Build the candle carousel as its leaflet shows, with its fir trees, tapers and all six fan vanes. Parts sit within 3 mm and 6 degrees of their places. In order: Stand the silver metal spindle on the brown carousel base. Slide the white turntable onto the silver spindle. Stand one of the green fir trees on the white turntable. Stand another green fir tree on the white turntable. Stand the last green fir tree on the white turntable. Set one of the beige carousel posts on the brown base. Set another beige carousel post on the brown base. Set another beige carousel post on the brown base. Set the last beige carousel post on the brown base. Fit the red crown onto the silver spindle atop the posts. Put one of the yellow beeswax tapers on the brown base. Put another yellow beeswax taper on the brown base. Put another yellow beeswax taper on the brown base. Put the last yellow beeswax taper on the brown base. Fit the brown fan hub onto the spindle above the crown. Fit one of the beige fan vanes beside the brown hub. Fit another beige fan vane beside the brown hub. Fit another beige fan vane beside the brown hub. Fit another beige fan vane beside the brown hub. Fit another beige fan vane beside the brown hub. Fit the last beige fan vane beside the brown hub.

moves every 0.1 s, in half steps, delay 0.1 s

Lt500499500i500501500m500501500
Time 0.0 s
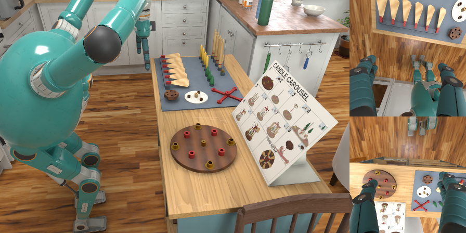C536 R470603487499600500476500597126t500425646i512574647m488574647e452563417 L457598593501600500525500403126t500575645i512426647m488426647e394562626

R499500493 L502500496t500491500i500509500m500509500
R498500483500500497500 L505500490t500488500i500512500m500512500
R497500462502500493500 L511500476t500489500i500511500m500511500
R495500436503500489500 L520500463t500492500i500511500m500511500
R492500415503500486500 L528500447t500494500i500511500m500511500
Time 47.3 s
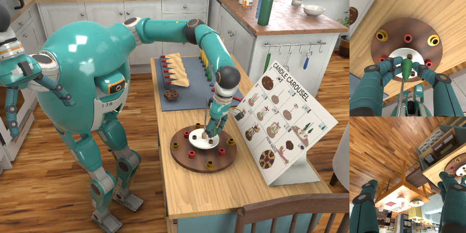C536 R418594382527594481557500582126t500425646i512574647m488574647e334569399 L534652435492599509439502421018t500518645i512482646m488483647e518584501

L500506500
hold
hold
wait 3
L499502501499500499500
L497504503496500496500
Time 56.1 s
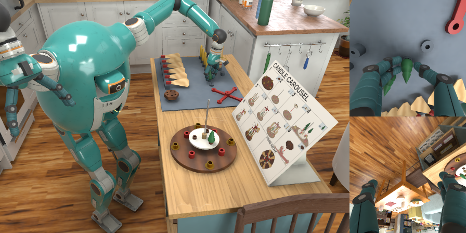C536 R418594382528594481557500582126t500425646i512574647m488574647e333569399 L546670577489599509439500421021t500519646i512481647m488482647e498581612

Lt500499500i500501500m500501500
Lt500496498i500503498m500503498
Lt500493497i500505498m500505498
Lm500505498
hold
hold
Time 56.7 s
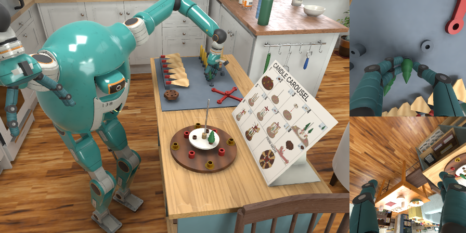C536 R418594382528594481557500582126t500425646i512574647m488574647e333569399 L546670577489599509439500421018t500518645i512482646m488483647e498581612

L500494500
L500488500
L499476499500498500500
L499466496
L498458480500492500500
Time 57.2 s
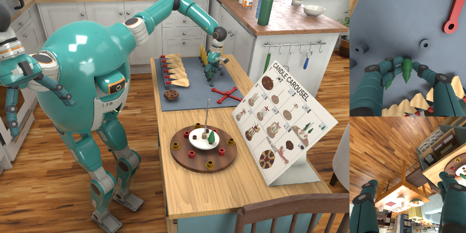C536 R418594382528594481557500582126t500425646i512574647m488574647e333569399 L546664576489599508440500420018t500518645i512482646m488483647e497581613

L497452459500484500500
L494454429500474500500
L489462406499468501500
L489472391500464503500
L488478381501464501500
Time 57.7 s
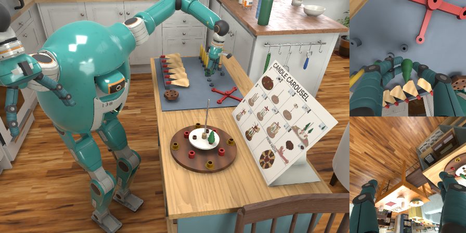C536 R418594382527594481557500582126t500425646i512574647m488574647e333569399 L544653552487599505464500407018t500518645i512482646m488483647e504579607

L486482376500464500500
L485486378500464500500e555480433
L485488378500466500500e554476423
L488486378499466499500e548478420
L488490378499466501500e546484414
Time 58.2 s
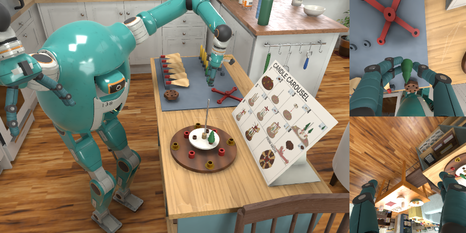C536 R418594382527594481557500582126t500425646i512574647m488574647e334569399 L540650519486599501496500400018t500518645i512482646m488483647e519574588

L486490376499466501500e540482408
L486490376499466499500
L486492376499466499500
L485494378500466500500
L485496378500466500500
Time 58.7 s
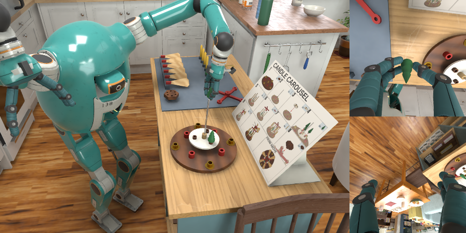C536 R418594382527594481557500582126t500425646i512574647m488574647e333569399 L537647488487599497524500403018t500518645i512482646m488483647e528571560

L486498376497464500500e506490394
L486502379497462500500
L486508390499464499500
L488516405499468499500
L491520432499474499500
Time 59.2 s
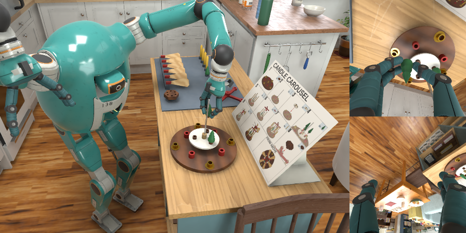C536 R418594382527594481557500582126t500425646i512574647m488574647e333569399 L533649455489599492556499417018t500518645i512482646m488483647e528571533

L495522459500482500500
L498516480
L500510494
L500504500499500499500
hold
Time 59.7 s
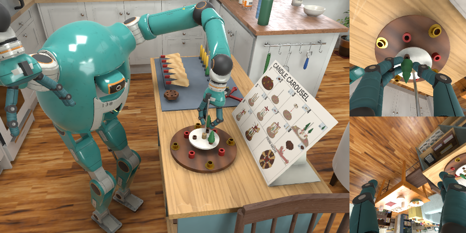C536 R418594382528594481557500582126t500425646i512574647m488574647e333569399 L532653451489599491561499421018t500518645i512482646m488483647e527573527

hold
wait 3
L500502500
L500506500501500501500
L499510499503500503500
L499510499
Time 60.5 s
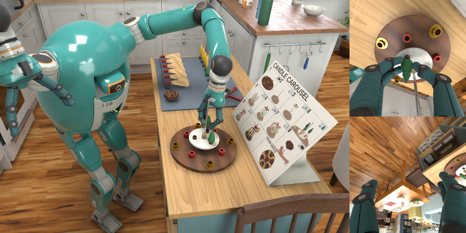C536 R418594382528594481557500582126t500425646i512574647m488574647e333569399 L532654451488599492561501421018t500518645i512482646m488483647e528574527

L500510500501500501500
L500510500
L500510500
L500510500
L500510500
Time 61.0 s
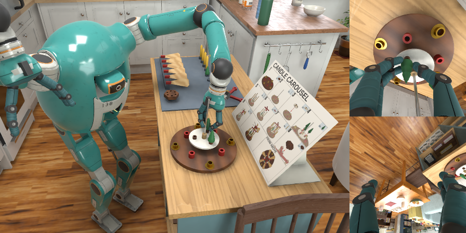C536 R418594382528594481557500582126t500425646i512574647m488574647e333569399 L532656451488599492561501421018t500518645i512482646m488483647e528576526

L500510500
L500506500
L500504500
hold
hold
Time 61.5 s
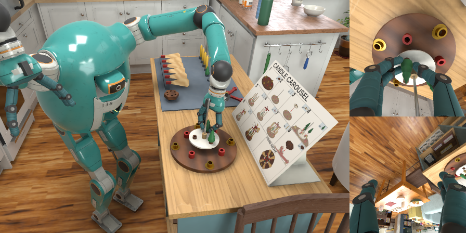C536 R418594382528594481557500582126t500425646i512574647m488574647e333569399 L532658451488599492561501421018t500518645i512482646m488483647e528577526

hold
Lt500497499i500503499m500503499
Lt500501500i500501500m500501500
Lt500502500i500498500m500498500
Lt500502500i500497500m500497500
Lt500503500i500496500m500496500
Lt500504500i500495500m500495500
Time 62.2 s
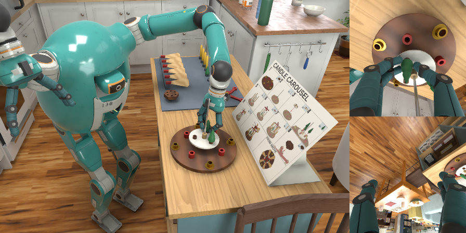C536 R418594382528594481557500582126t500425646i512574647m488574647e333569399 L532658451488599492561501421024t500521645i512480647m488480647e528577526

Lt500504500
Li500498500m500497500
hold
hold
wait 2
L500494500
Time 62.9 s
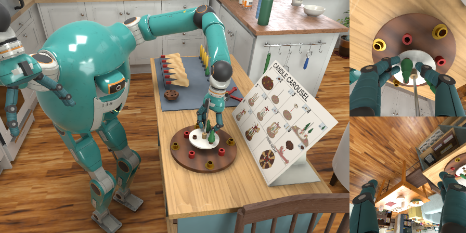C536 R418594382528594481557500582126t500425646i512574647m488574647e333569399 L532658451488599492561501421031t500525645i512476647m488476647e528577526

L500486500
L500472500
L499460501
L502450509500504500500
L506446521500510500500t500503500i500497500m500497500
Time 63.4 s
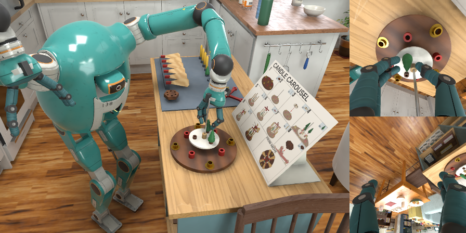C536 R418594382528594481557500582126t500425646i512574647m488574647e333569399 L532648453488599492559501419032t500525645i512476647m488476647e527573528

L511448544500518500500
L513458570500528500500m500498500e501474559
L516470594500536500500
L517482612500540500500
L515494622501540501500
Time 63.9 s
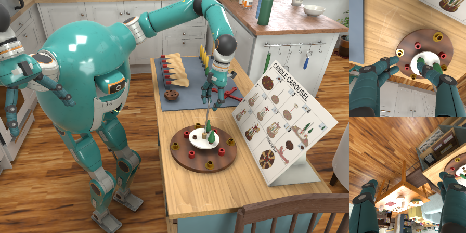C536 R418594382528594481557500582126t500425646i512574647m488574647e333569399 L536639473487599495536500407037t500528645i512473647m488474647e528568547

L512502622501538501500
L509506622500538500500
L511506624500538500500
L511508624500536500500e471510598
L511508624501536501500
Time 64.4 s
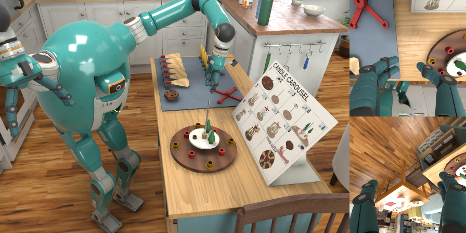C536 R418594382528594481557500582126t500425646i512574647m488574647e333569399 L539641507486599500502500400037t500528645i512473647m488474647e523571576

L509508622501538501500
L509510622500538500500
L509510622501536499500
L508510623501536499500
L509510622500538500500
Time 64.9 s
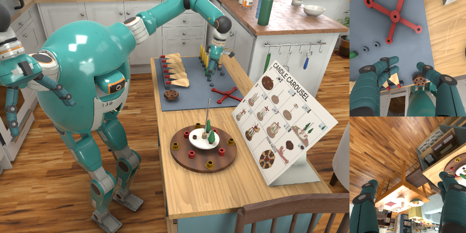C536 R418594382528594481557500582126t500425646i512574647m488574647e333569399 L541644544488599505464500407037t500528645i512473647m488474647e510577601

L509512622501538501500
L509514622501538501500e438526557
L509516622500540500500e437528553
L508522618500540500500e440524544
L507528611500540500500
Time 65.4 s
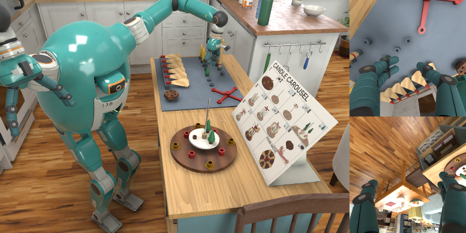C536 R418594382528594481557500582126t500425646i512574647m488574647e333569399 L544648574489599508436500423037t500528645i512473647m488474647e493583616

L505534591501536501500
L503532568501528499500
L503524541501518499500
L502516520500508500500
L501508504500504500500
